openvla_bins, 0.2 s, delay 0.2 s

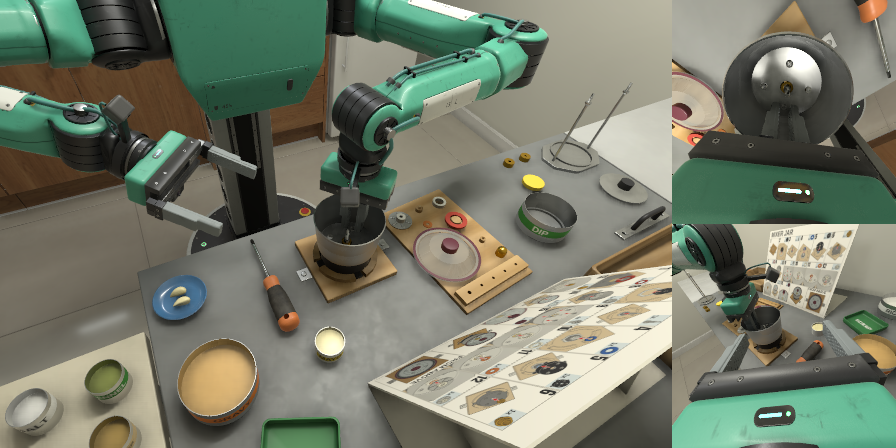R -147 -39 523, 92 38 8, -23 71 -67, 110. L 30 -4 654, -5 67 74, -92 -31 22, 15. Base. Camera 550, 6 -67 -74

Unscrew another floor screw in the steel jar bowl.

128 128 128 128 128 128 255 128 128 128 128 128 128 34 128 128 128
